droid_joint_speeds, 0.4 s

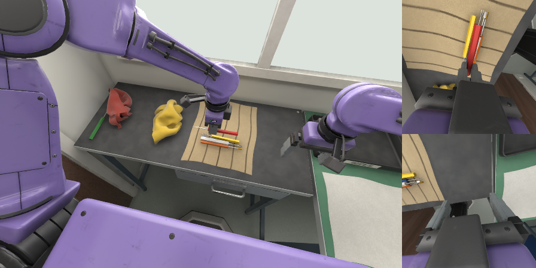R joints 159 52 28 132 -38 -81 77, 374 -230 922, 0 0 -100, -1 -100 0, 94. L joints 143 2 37 106 -15 -57 -23, 440 39 880, -1 1 -100, -100 -1 1, 12. Torso joints 657. Base. Head 12 58. Camera 117 14 1358, 52 11 -85, 21 -98 0

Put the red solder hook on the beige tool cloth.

[0.00, 0.00, 0.00, 0.00, 0.00, 0.00, 0.00, 0.00, -0.16, -0.11, -0.04, -0.05, -0.11, 0.17, -0.05, 0.91, 0.000, 0.000, 0.000, 0.000, 0.00, 0.00]
